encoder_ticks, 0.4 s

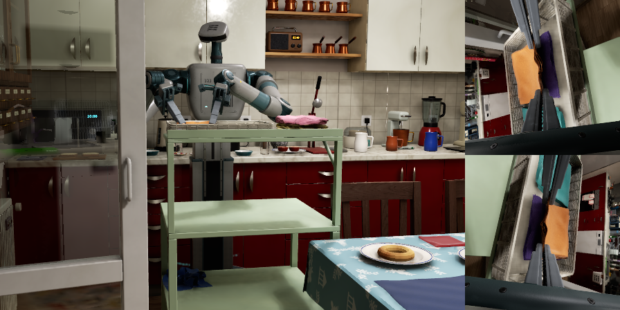R joints 51 32 -20 96 -128 82 -71, 801 -262 1184, 67 37 -65, 69 0 72, 3. L joints 70 1 -58 82 30 -79 -33, 800 -145 1182, 68 -31 -66, -69 0 -72, 3. Torso joints 839. Base. Camera 2793 -467 1301, -97 20 -12, 20 98 1
2627,2408,1822,3142,586,2983,1235,3,2844,2055,1383,2976,2392,1155,1669,3,839,0,0,2048

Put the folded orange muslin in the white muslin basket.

2628,2408,1822,3140,585,2979,1233,18,2848,2053,1385,2970,2395,1155,1666,14,839,0,0,2048
